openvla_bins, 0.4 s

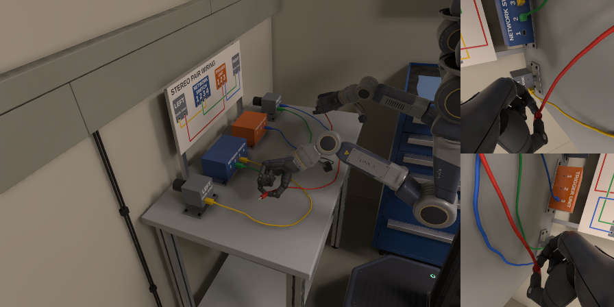R 388 -181 1393, 2 5 100, -97 26 1, 2, tips 18 34 106, 19 57 108, 7 43 65, -10 41 57, -21 40 52. L 100 124 963, -49 86 -11, 65 28 -71, 2, tips 18 -34 106, 18 -57 109, 6 -45 63, -10 -41 57, -22 -42 51. Base. Camera 736, -9 -82 -56

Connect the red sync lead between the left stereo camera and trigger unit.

42 150 101 123 63 60 0 129 131 127 129 125 127 128 129 128 127 128 127 128 128 128 81 119 147 113 224 180 0 128 126 127 128 130 127 128 128 128 128 127 127 128 128 128 128 128 128
